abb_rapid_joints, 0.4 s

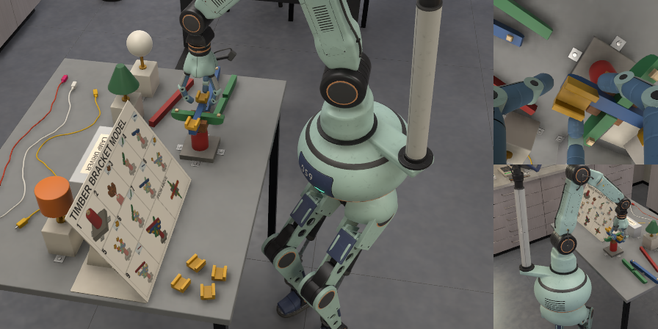R joints 51 7 123 10 44 -102, 230 -290 152, 0 0 -100, 71 70 0, 51, tips 0 -34 147, 29 17 146, -29 17 146. Torso joints 249. Base. Camera 955 967 1225, -42 -60 -68, -82 58 -1
MoveAbsJ [50.5,7.5,122.9,10.0,44.0,-102.0], vmax, fine, tool0;
g_MoveTo 51.1;
Set_thumb [0.0,-33.6,146.6];
Set_index [29.1,16.6,146.3];
Set_middle [-29.1,16.9,146.3];
Set_torso [249.1];
Set_base [0.0,0.0,0.0];

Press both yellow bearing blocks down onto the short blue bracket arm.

MoveAbsJ [50.7,4.5,121.0,9.2,48.8,-96.8], vmax, fine, tool0;
g_MoveTo 55.1;
Set_thumb [0.0,-34.7,146.7];
Set_index [31.2,17.6,146.3];
Set_middle [-31.1,17.9,146.3];
